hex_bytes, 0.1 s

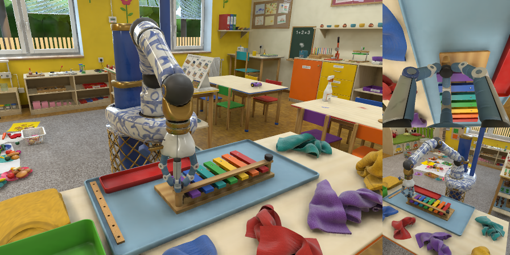R -31 379 612, 0 100 0, 1 0 100, 24, tips 0 -20 146, 17 10 146, -17 10 146. Base. Camera 466, 0 34 94, 100 -1 0

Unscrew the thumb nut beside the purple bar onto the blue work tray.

8017FF7ED7FE7FF7F6EFA8008008007F18067F57F4804806800800800
